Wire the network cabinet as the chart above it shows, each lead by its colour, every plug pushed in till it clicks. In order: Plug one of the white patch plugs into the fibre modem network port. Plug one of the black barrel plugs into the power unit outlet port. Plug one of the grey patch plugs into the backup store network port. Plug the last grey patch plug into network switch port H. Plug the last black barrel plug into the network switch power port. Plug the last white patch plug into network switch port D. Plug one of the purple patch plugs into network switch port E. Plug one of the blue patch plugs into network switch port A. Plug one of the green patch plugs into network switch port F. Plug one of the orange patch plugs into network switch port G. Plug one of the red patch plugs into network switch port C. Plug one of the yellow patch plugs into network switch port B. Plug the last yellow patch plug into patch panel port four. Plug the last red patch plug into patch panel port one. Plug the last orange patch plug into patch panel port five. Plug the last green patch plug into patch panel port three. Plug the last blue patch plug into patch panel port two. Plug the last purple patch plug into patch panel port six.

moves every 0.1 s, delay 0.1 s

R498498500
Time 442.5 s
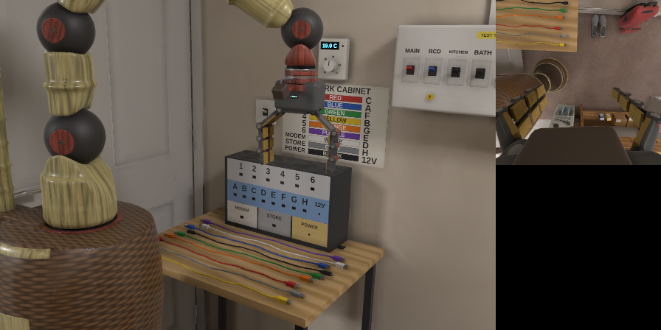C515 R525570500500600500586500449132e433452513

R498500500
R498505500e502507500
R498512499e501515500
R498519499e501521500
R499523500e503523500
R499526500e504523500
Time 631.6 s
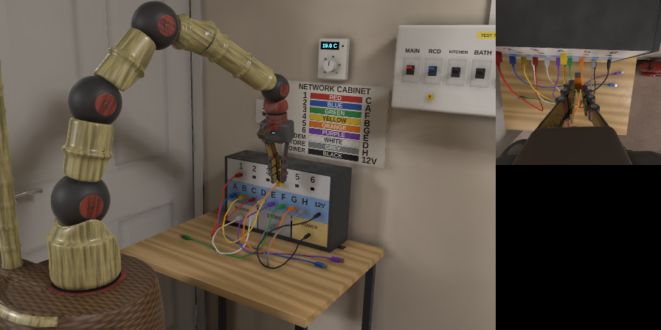C515 R525610621508599515585501447012e445499550

R510513508
R504508505
R501504503
R500500502
hold
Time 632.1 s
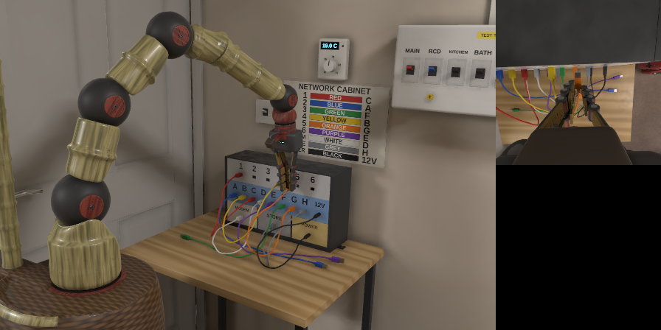C515 R532617625509599514582501442012e451503555

hold
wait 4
R498498500
hold
hold
hold
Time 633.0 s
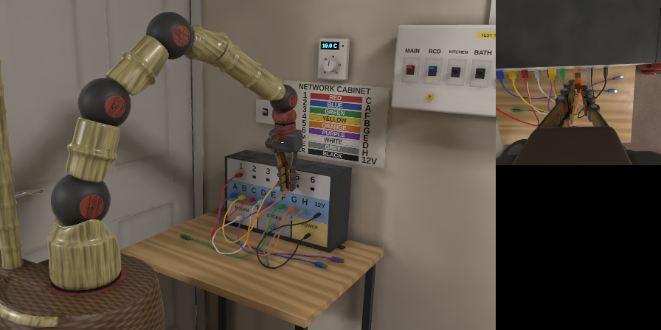C515 R531617626509599514582500442012e451504555

R499498500498500501500
R499498500496500504500
R500498500493500507500
R500499500492500509500
R500498500492500508500
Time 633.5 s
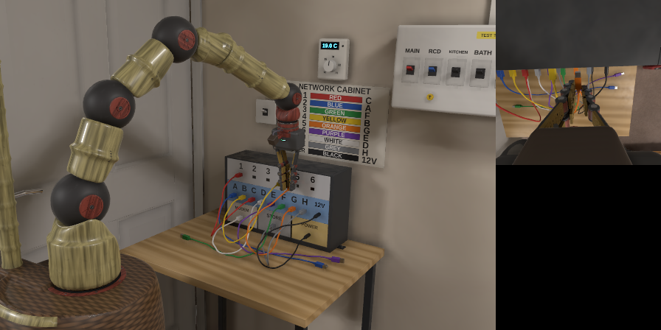C515 R531617626504600509582502442012e454506558

R500498500494500506500
R500497500
R500498501
R501498502
R501498503
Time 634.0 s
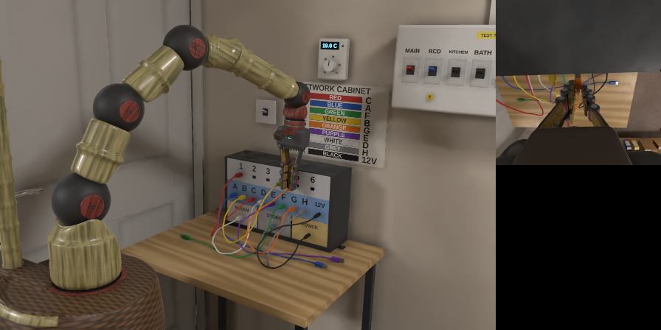C515 R532616626496600500582504442012e459510562

R501499504
R502498504
R502498504
R503498505
R504498507
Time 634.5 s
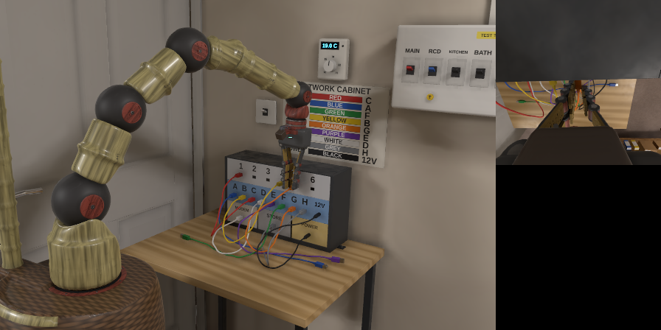C515 R534617628495600500581504442012e460512564

R505498509
R505497510
R506497511
R505497509
hold
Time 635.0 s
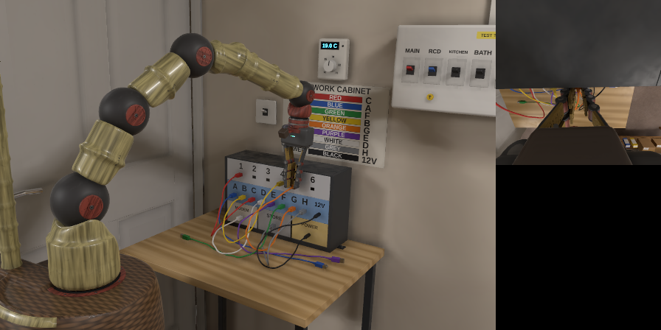C515 R535616630494600498581504442012e463516567

R502498504
R500498501
R498499500
R497499499
R497498499
